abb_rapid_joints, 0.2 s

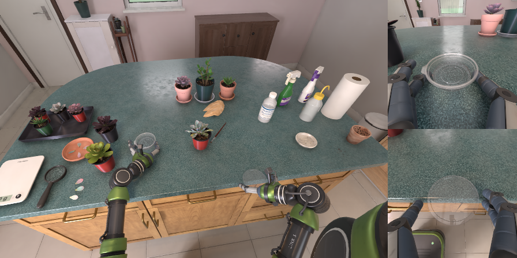R joints 42 -16 132 -123 109 -131, 420 -322 912, 69 0 -73, 8 -99 7, 114, tips 0 -66 146, 12 64 147, -12 65 147. L joints -1 2 98 60 -48 32, 687 139 921, 97 -2 -24, -5 -99 -11, 92, tips 0 47 146, 12 -75 146, -12 -48 149. Torso joints 593. Camera 112 -12 1600, 68 -10 -72, -15 -99 0
T_ROB_R: MoveAbsJ [42.1,-16.2,132.1,-122.6,109.2,-130.5], vmax, fine, tool0;
T_ROB_R: g_MoveTo 113.8;
T_ROB_R: Set_thumb [0.0,-66.3,145.6];
T_ROB_R: Set_index [11.5,64.3,146.9];
T_ROB_R: Set_middle [-11.5,65.0,146.9];
T_ROB_L: MoveAbsJ [-1.1,1.7,98.2,59.9,-47.6,32.4], vmax, fine, tool0;
T_ROB_L: g_MoveTo 91.6;
T_ROB_L: Set_thumb [0.0,47.4,145.7];
T_ROB_L: Set_index [11.5,-75.0,146.2];
T_ROB_L: Set_middle [-11.5,-47.5,148.9];
Set_torso [593.0];

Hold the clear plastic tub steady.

T_ROB_R: g_MoveTo 114.1;
T_ROB_R: Set_thumb [0.0,-65.9,145.3];
T_ROB_R: Set_index [11.5,64.7,146.8];
T_ROB_R: Set_middle [-11.5,65.4,146.8];
T_ROB_L: MoveAbsJ [-1.1,1.7,98.0,60.0,-47.5,32.3], vmax, fine, tool0;
T_ROB_L: g_MoveTo 76.6;
T_ROB_L: Set_thumb [0.0,44.1,145.4];
T_ROB_L: Set_middle [-11.5,-43.1,149.0];
